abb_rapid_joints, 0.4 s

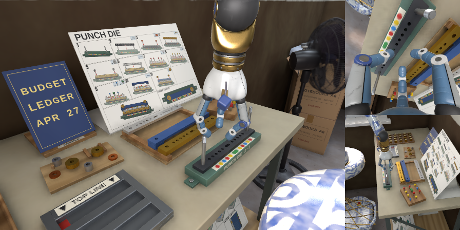R joints -29 26 -46 132 36 29 -48, 403 -76 870, 7 -4 -100, 100 6 7, 38, tips 0 -27 146, 23 13 147, -24 14 147. Torso joints 519. Base. Camera 158 301 1126, 65 -61 -44, -69 -72 -2
MoveAbsJ [-29.2,25.5,-45.8,132.3,35.6,29.1,-47.5], vmax, fine, tool0;
g_MoveTo 38.1;
Set_thumb [0.0,-27.1,146.4];
Set_index [23.1,13.4,147.0];
Set_middle [-23.8,13.6,146.7];
Set_torso [518.5];
Set_base [0.0,0.0,0.0];

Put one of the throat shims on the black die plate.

MoveAbsJ [-33.8,30.5,-41.1,120.8,32.7,36.4,-44.1], vmax, fine, tool0;
g_MoveTo 35.3;
Set_thumb [0.0,-26.2,147.2];
Set_index [23.2,12.9,146.6];
Set_middle [-21.9,13.0,146.4];
Set_base [0.1,0.1,0.0];
